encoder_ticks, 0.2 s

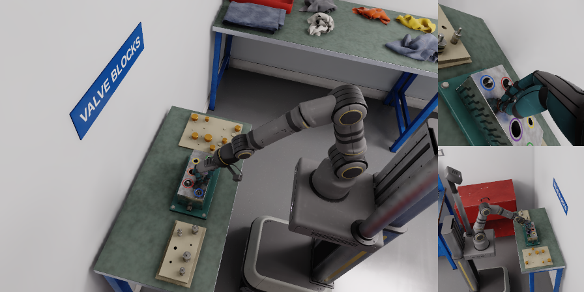R joints -17 17 -3 118 -11 6 9, 507 127 105, 5 -4 -100, 96 28 4, 3, tips 13 32 105, 20 46 105, 4 48 105. Torso joints 581. Base. Camera 391 686 1018, 8 -62 -78, -97 -24 9
1849,2236,2019,3392,1917,2120,2153,3,13,32,105,20,46,105,4,48,105,581,0,0,2048

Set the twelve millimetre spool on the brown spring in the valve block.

1847,2236,2017,3394,1916,2117,2153,4,13,31,105,20,47,105,4,49,105,581,0,0,2048
